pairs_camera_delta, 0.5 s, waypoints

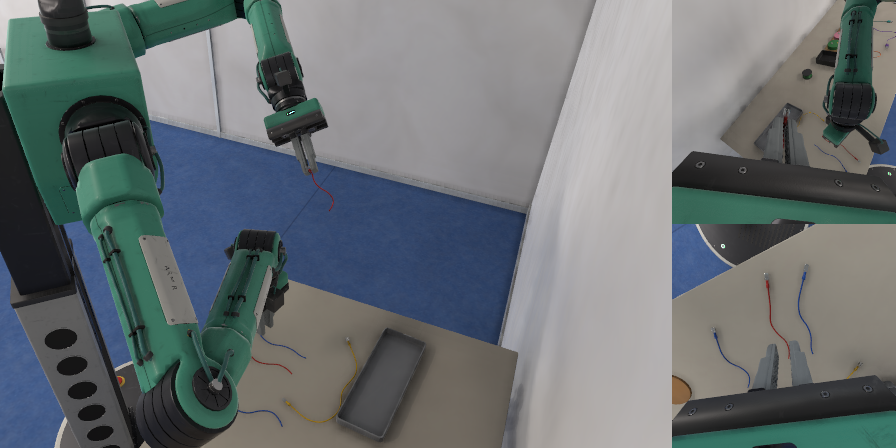R -148 208 1147, -3 78 63, 58 -50 65, 15. L -50 -108 1047, 29 92 -27, -93 33 14, 4. Camera 988, 3 -78 -63

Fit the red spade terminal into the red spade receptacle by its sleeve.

R: position x=-25 y=-7 z=+39 rotation rx=-0.1 ry=+3.3 rz=+2.9 grip=-1 | L: position x=+1 y=-1 z=+2 rotation rx=-6.2 ry=-4.5 rz=-0.6 grip=-4
